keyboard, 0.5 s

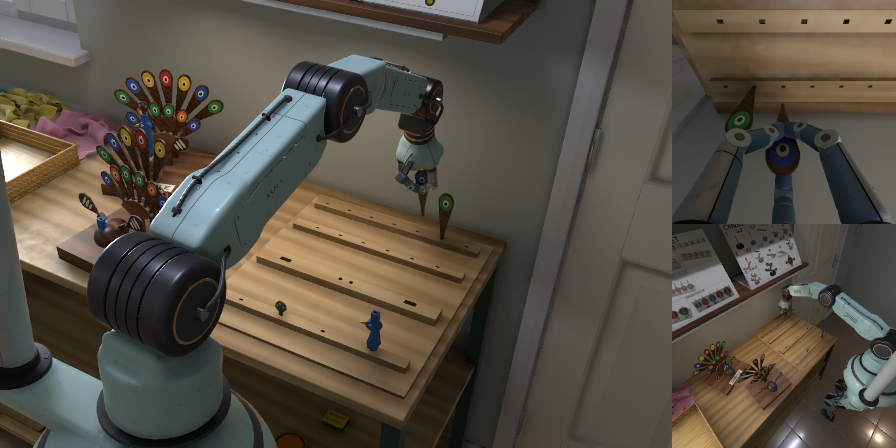R 205 776 1305, 14 95 27, -54 -16 83, 0, tips 0 -6 145, 5 3 146, -10 5 145. Base. Camera 919, 2 56 83, 100 -3 0

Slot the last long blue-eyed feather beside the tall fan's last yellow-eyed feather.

> a1 r9 z22
